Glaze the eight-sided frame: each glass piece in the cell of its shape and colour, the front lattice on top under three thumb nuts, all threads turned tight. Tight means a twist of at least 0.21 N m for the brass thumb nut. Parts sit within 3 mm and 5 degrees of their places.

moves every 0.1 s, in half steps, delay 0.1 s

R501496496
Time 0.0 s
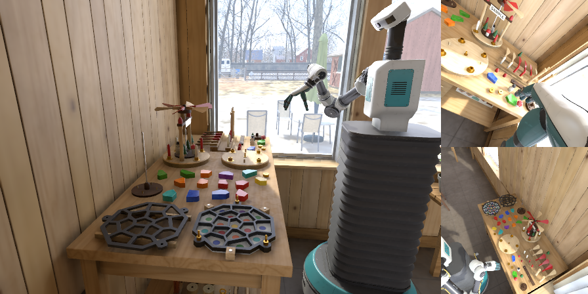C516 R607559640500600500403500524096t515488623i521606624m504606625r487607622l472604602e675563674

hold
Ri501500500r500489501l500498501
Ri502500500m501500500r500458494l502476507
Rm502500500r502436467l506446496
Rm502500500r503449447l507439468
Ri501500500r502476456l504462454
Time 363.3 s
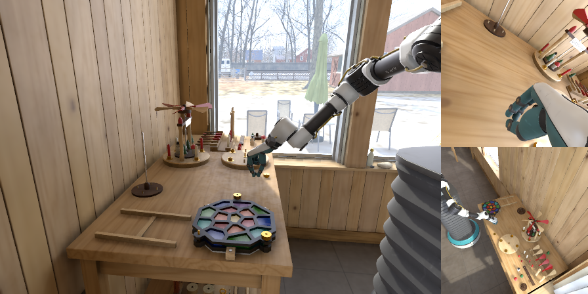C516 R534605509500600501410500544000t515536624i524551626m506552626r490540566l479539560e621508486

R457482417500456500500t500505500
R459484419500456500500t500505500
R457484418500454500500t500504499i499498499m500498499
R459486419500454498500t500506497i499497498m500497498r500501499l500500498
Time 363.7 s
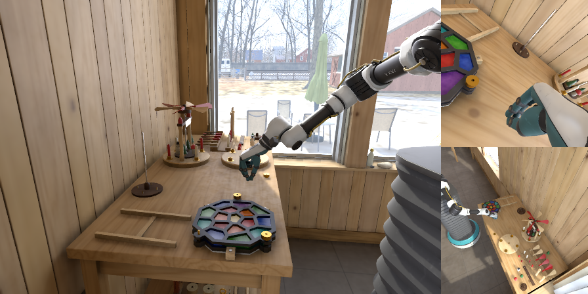C516 R525602492500600500401500513000t515541625i524551626m506551626r490540566l479539560e620515485

R457484417500454500500t500504498i499497499r500500497
R457484417500454500500i500498499m500498499r500500497l501500497
R459486419500456500500r500500497l501501498
R457486418500456500500r500501498l500501498
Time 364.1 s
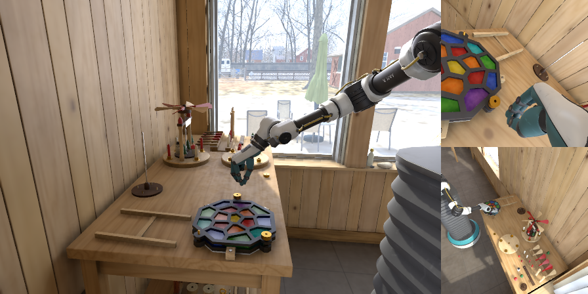C516 R517600477500600500401500484000t515541624i524550625m507550625r490540563l479539557e617526480

R457486418500456500500
R457486418502454500500r500501499l500500499
R457486418502454500500
R457486418500456500500
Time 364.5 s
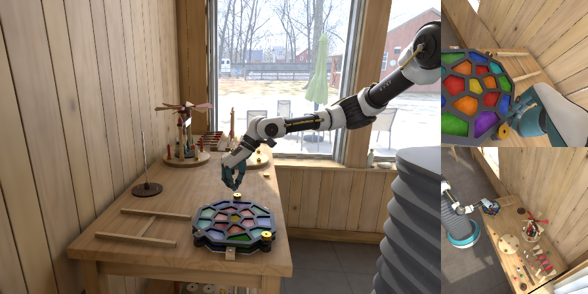C516 R509598462500600500410500456000t515541624i524550625m507550625r490541561l479540555e609539471

R457486418500456500500
R457486418500456500500
R457486418500454500500
R457486418500456500500
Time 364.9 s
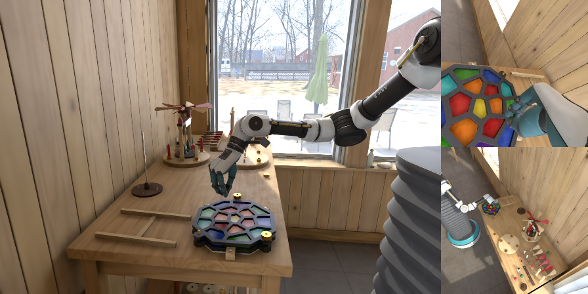C516 R500596447500600500427500432000t515541624i524550625m507550625r490541561l479540555e596548457

R457486418500456500500
R457484418500456500500
R459484419500456500500
R459484419500456500500
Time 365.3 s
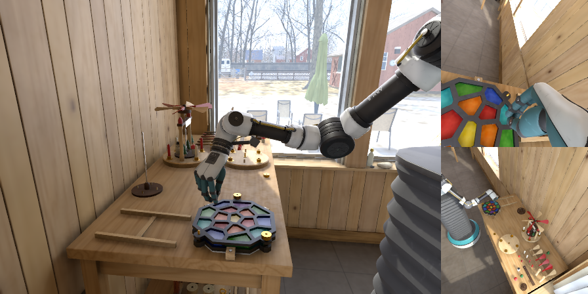C516 R493594434500600500446500416000t515541624i524550625m507550625r490541561l479540555e584550446

R459486419502456500500
R463494426500460500500
R474512445500470500500
R485526466500482500500
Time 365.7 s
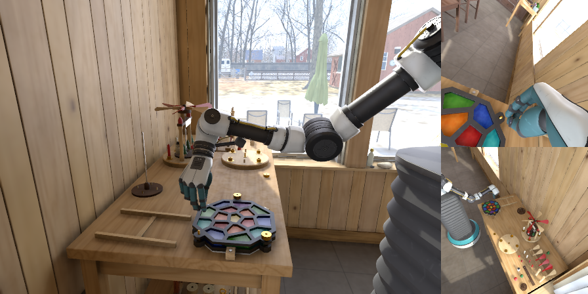C516 R485593419500600500471500404000t515541624i524550625m507550625r490541561l479540555e568547431

R495532485
R501526496
hold
hold
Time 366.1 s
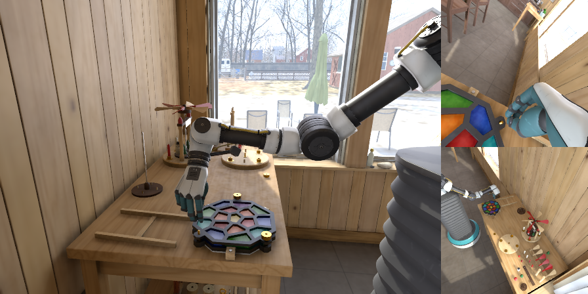C516 R484599417500600500476500403000t515541624i524550625m507550625r490541561l479540555e564545425

hold
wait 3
R504498499
hold
hold
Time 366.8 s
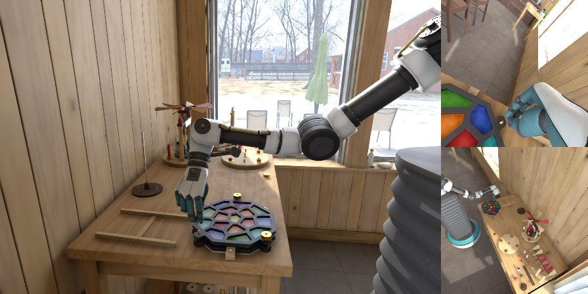C516 R484599417500600500476500403000t515541624i524550625m507550625r490541561l479540555e564545425

hold
R504498511500504500500t500503499
R504498526500510500500t500497500i501505501m500505500r500500501l500500501
R507500549500520500500t500485501i502517502m501515501r500499503l500500502
R508502563500530500500t500478500i501525501m500526501r500498504l500500503
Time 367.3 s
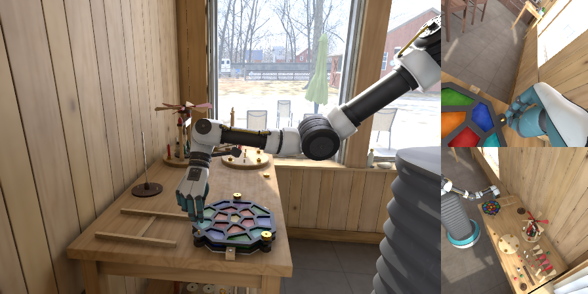C516 R484600419500600500474500404000t515541624i524551625m507551625r490541561l479540555e564545427

R510504582500536500500t500480500i500517500m499521500l500500502
R512506591500540500500i498512499r500500502l500500502
R513506597502542500500
R515506596502544502500m500501500l501499501
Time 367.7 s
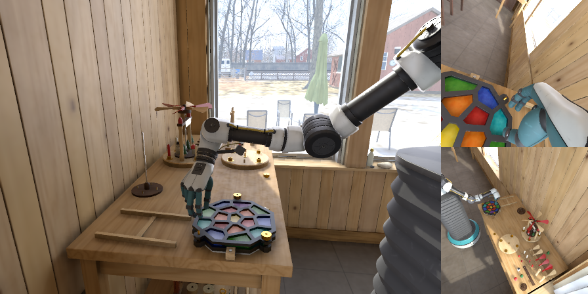C516 R486601436501600500450500413042t515518624i524574626m506576625r490540565l478540559e572546439

R521506597502544502500
R526506600500544502500
R534504602500542500500
R542504606500542500500
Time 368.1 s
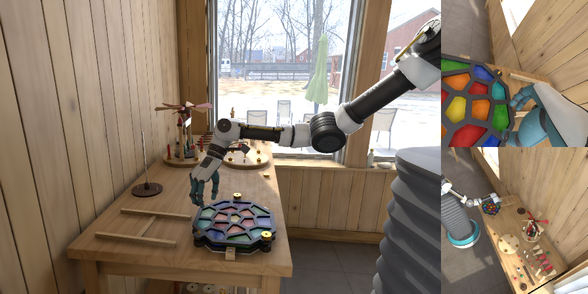C516 R489603452500600500430500428044t515517624i524576626m506576625r491540566l479539559e579546448

R552502606500542500500
R560500606500540500500
R567500603500538500500
R572500600502536500500
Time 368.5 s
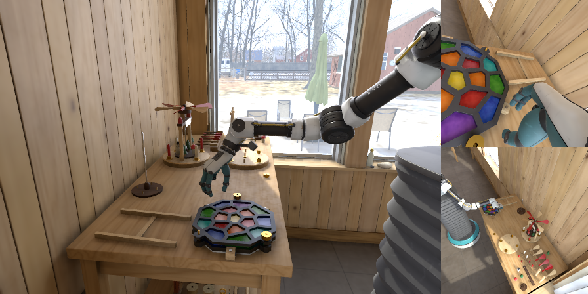C516 R497604472500600500413500450044t515517624i524576626m506576625r491540566l479539559e592543461

R574498597502534500500
R577496595500532500500
R579496594500532500500
R582498592500532500500
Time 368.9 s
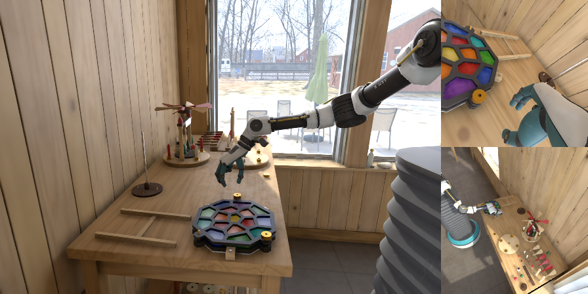C516 R513604494500600500404500473044t515517624i524576626m506576625r491540566l479539559e609529477

R582498590500530500500
R582498592500530500500
R581496594502532500500
R581496594502532500500
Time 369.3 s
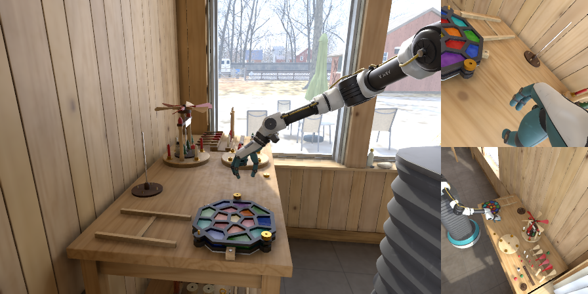C516 R528605512500600499400500493044t515517624i524576626m506576625r491540566l479539559e614512485

R582496592500530500500
R581498588500530498500
R573502578500528500500
R563510568500524500500
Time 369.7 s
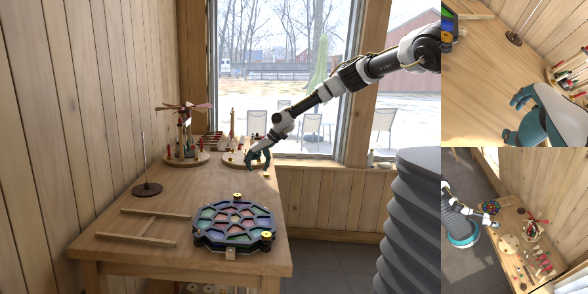C516 R541605528500600500401499511044t515517624i524576626m506576625r491540566l479539559e613506487

R545518545500516500500
R526520522500510498500
R510512502
R503502497
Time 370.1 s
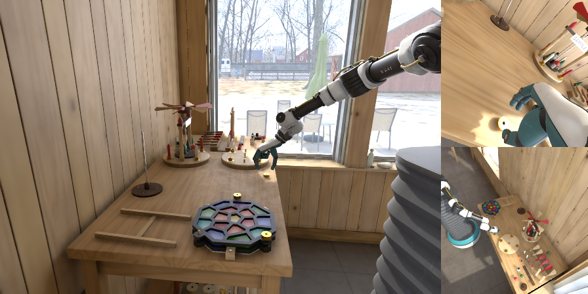C516 R550609539500600500403500523044t515517624i524576626m506576625r491540566l479539559e615511486

R501496496500500500500
hold
hold
hold
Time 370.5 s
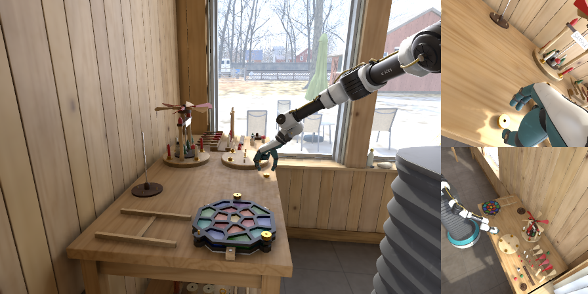C516 R550610539500600500403500523044t515517624i524576626m506576625r491540566l479539559e615513485

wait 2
R500492492
hold
R500492492
hold
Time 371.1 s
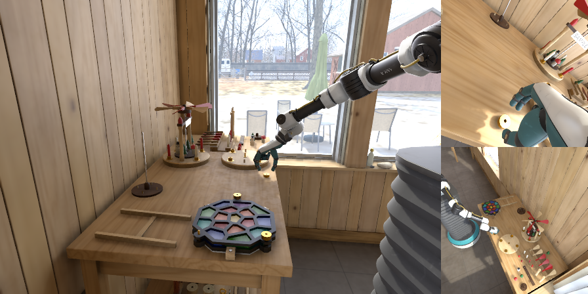C516 R550610538500600500403500523044t515517624i524576626m506576625r491540566l479539559e615512485

hold
hold
R501512496t500505500i500494500m500495500
R503526497
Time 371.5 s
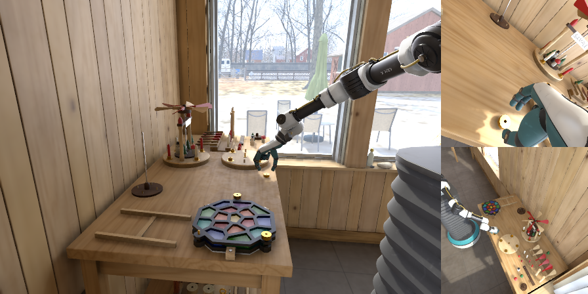C516 R550610538500600500403500523042t515518624i524575626m506575625r491540566l479539559e616513485

R503534495t500505500i500493500m500495500
R501524494t500504500i500493500m500495500
R499512494t500504500i500493500m500495500
R499502494i500493499m500495500
